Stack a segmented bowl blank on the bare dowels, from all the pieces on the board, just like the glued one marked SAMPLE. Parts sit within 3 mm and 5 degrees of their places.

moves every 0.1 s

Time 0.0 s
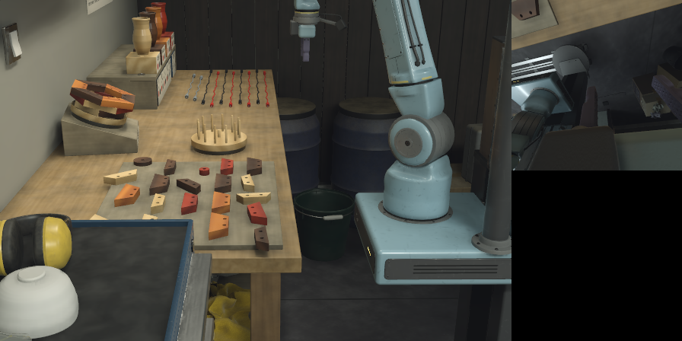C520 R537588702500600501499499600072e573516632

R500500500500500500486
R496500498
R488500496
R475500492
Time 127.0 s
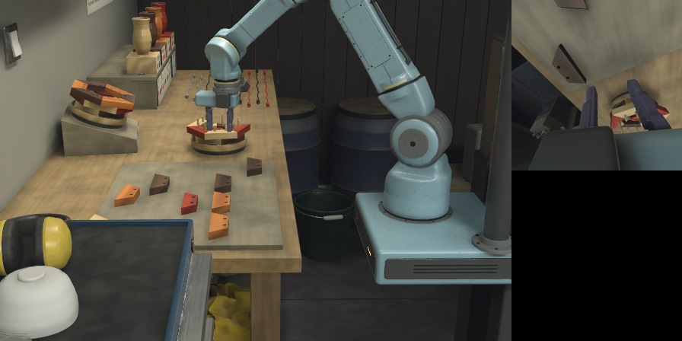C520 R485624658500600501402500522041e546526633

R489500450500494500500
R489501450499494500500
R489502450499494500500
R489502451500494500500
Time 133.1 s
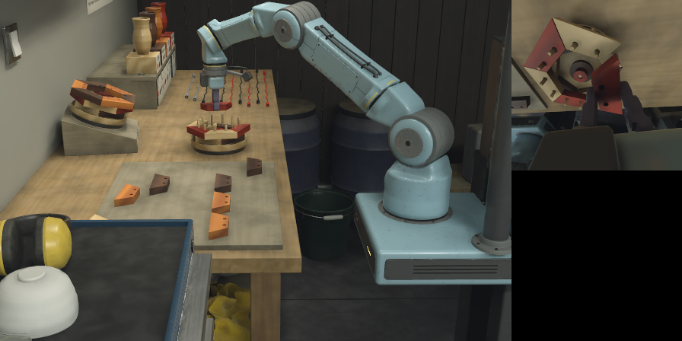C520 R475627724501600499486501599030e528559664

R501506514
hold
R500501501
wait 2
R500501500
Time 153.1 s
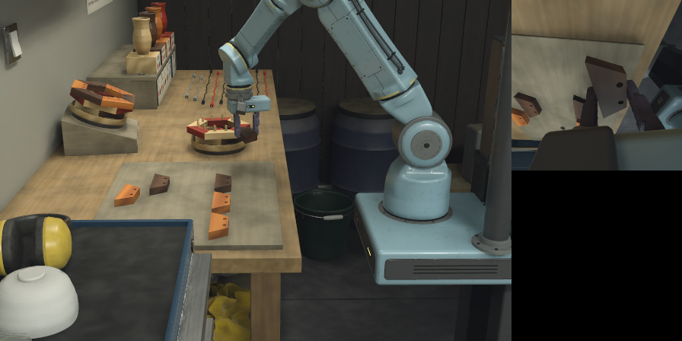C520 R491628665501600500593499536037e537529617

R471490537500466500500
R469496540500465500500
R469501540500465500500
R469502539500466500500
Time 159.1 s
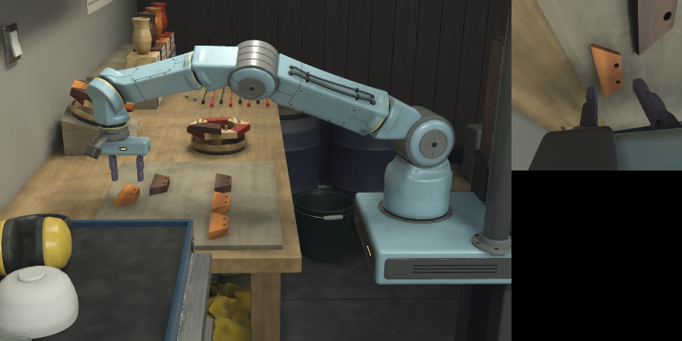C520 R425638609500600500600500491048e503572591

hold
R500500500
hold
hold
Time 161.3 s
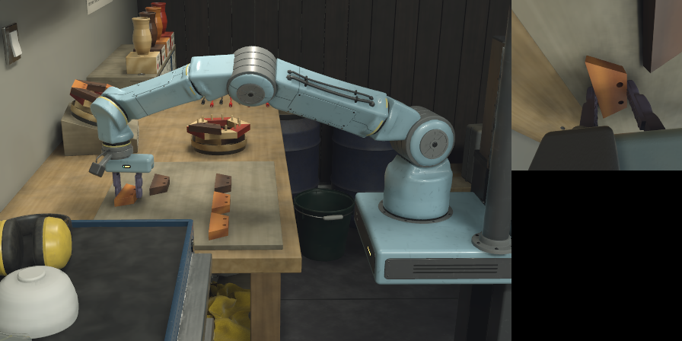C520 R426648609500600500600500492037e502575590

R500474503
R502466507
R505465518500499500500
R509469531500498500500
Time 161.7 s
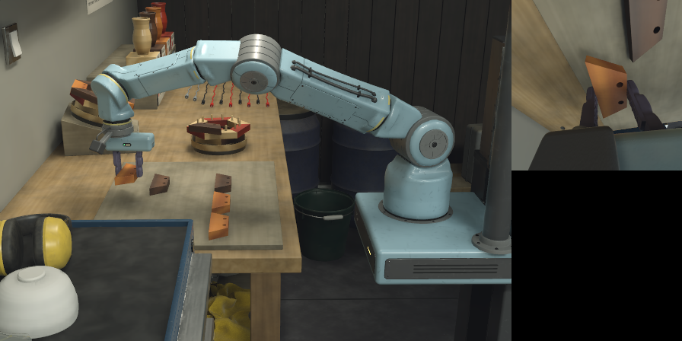C520 R427634613500600500600500492037e505568592

R512477541499497500500
R513482545499497500500
R513488548500497500500
R513492547501497500500
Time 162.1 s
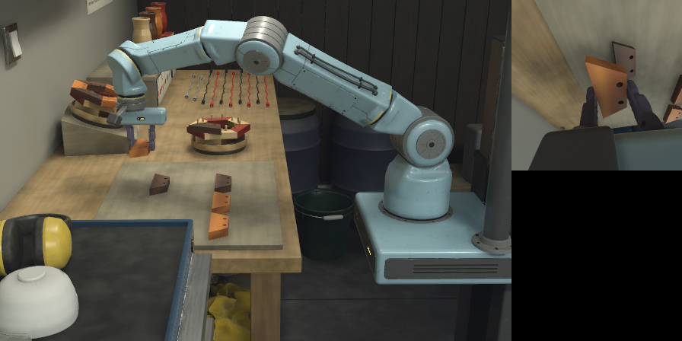C520 R432626633500600500600500497037e507561603

R514494548501496500500e503495523
R515496549500496500500e502497525
R514498548500497500500
R513498549500497500500
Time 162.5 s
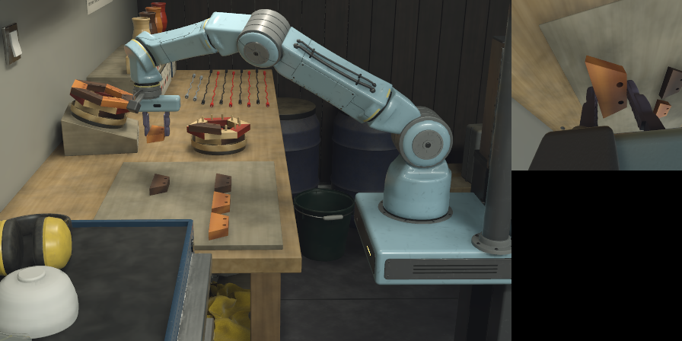C520 R438624654500600500600500502037e508559614

R513499550500497500500
R514500550500497500500
R514501549500497500500
R514501549500497500500
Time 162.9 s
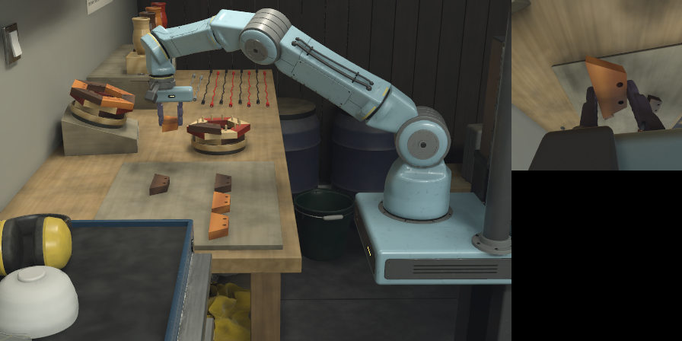C520 R444624676500600500600500507037e509561628

R514502549500497500500
R514502549500497501500
R514503549500497500500
R513504546501497500500
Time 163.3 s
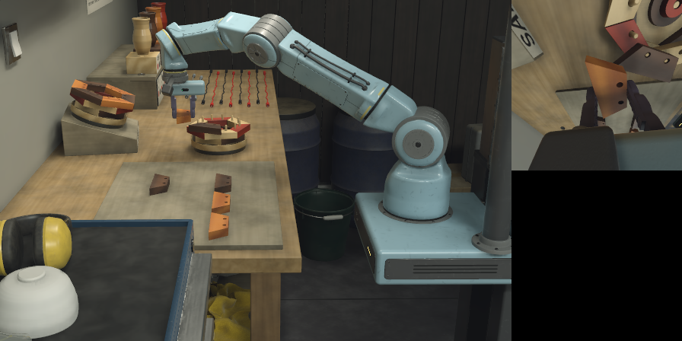C520 R450625697500600500599500512037e511566643

R511504540
R509505531
R506506521
R503506512
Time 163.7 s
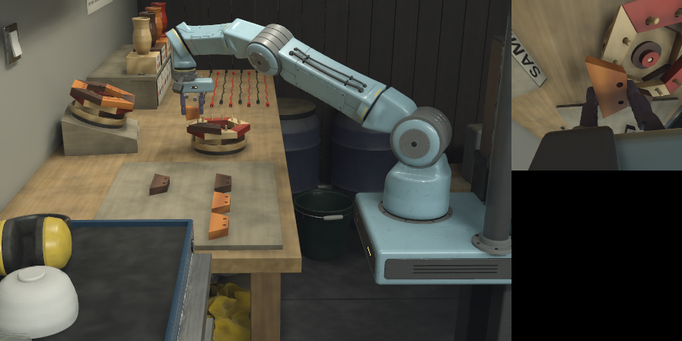C520 R454627711500600500599500513037e513573654

hold
hold
hold
R500500500
hold
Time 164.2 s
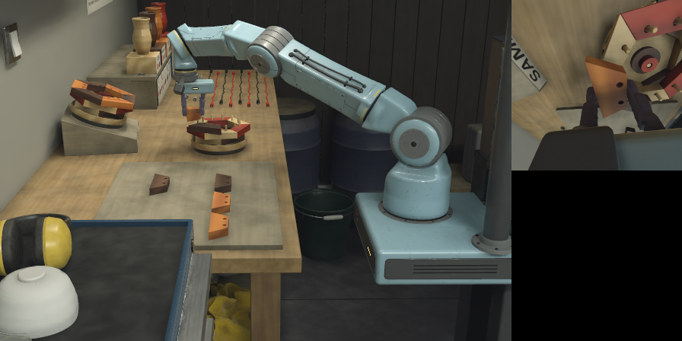C520 R454628712500600501599500513037e513574655

R501502500
R501504499
R501505499
R501505499499500499500
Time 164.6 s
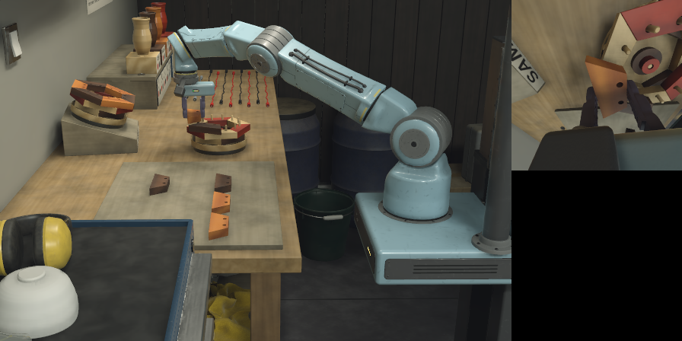C520 R455630712500600500599500513037e513574655

R500505499
R500506500
R500506500
R500506500
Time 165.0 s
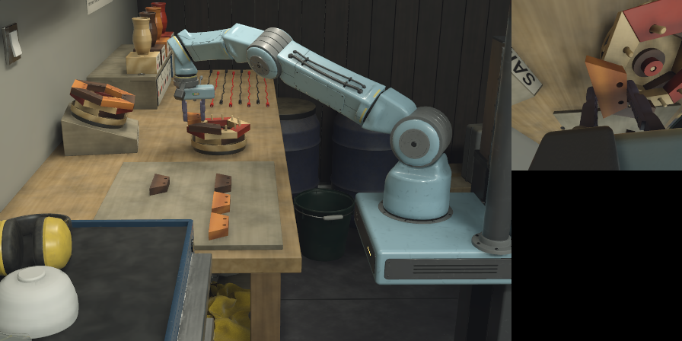C520 R455633712500600500599500513037e513575655

R500506500
R500505500
R500505500
hold
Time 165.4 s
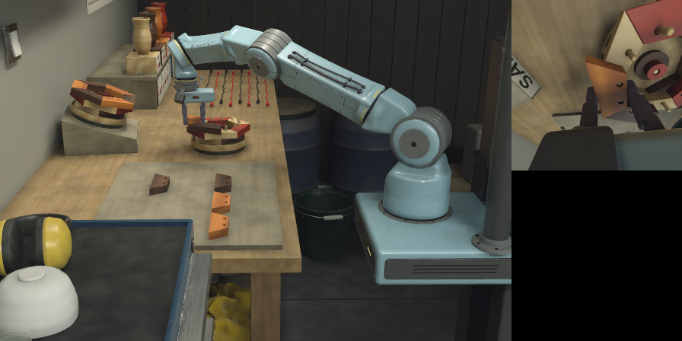C520 R455635712501600500599499513037e512575655

hold
hold
R500500500500500500510
R500500500500500500508
hold
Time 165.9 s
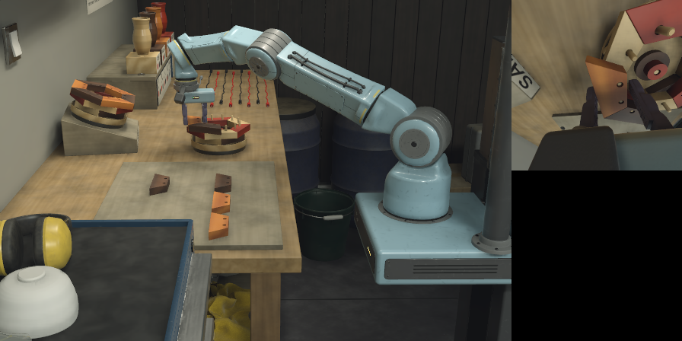C520 R455635712501600500599499513047e512575655

hold
hold
hold
hold
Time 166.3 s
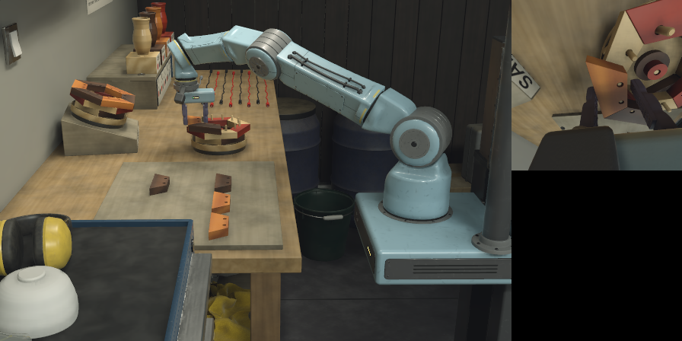C520 R455635712501600500599499513045e512575655

hold
R499493500
R498486499500500500503
R500484492
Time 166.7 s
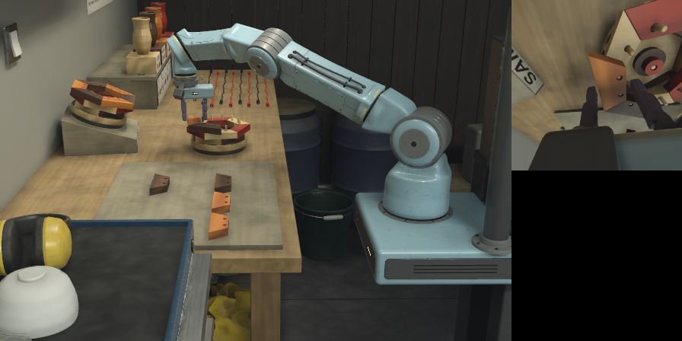C520 R454631711501600500599499513048e512575655

R503485483
R505487469
R507491458e501463458
R507494451
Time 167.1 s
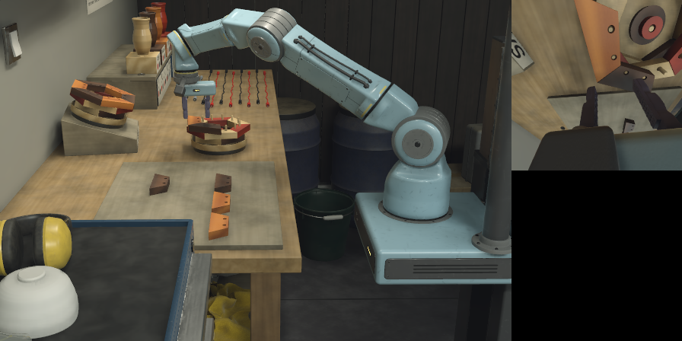C520 R457626697500600500599500513048e513562643

R508495449500501500500
R509496449500502500500
R509497448
R509498448500501499500
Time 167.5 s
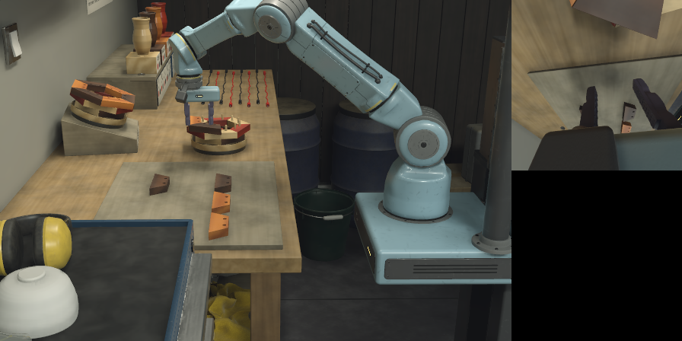C520 R461625674500600500599500511048e517548624

R509499449500502499500
R509499448
R509499448500501500500
R509499448500501500500
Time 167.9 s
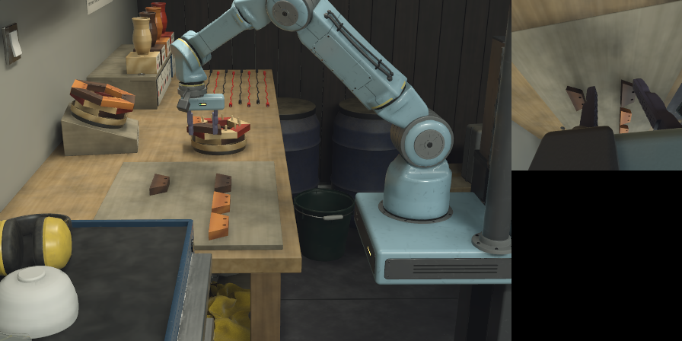C520 R465624651500600500600500509048e524540609

R508500449500501499500
R508500449500501499500
R508500449500502500500
R509500448
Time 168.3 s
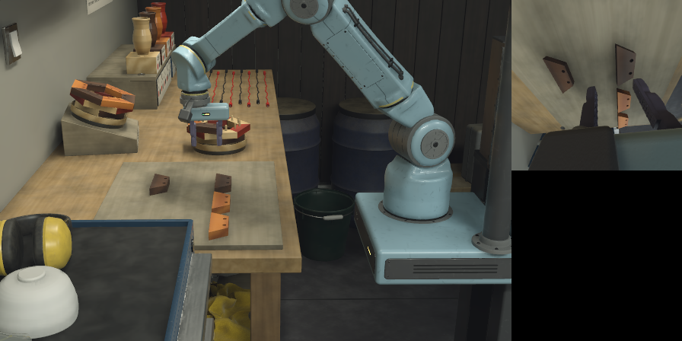C520 R468625631500600500600500507048e531534596

R509501449500501500500e515494471
R509502449500501499500e514496471
R508503449500502499500e514497473
R508503449e514498475
